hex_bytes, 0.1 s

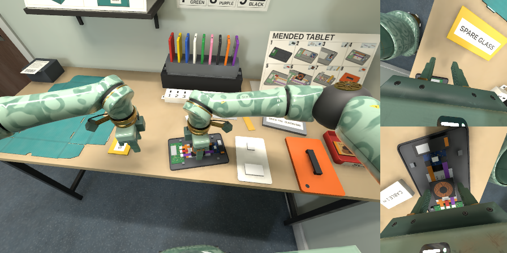R 26 511 307, 0 100 1, 14 1 -99, 66. L -177 464 299, 1 100 1, -14 -1 99, 40. Base. Head -4 52. Camera 535, 0 78 62, 100 0 0

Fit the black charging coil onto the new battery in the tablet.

8027FF7F780080080066F800800800800800800A37800800800800800
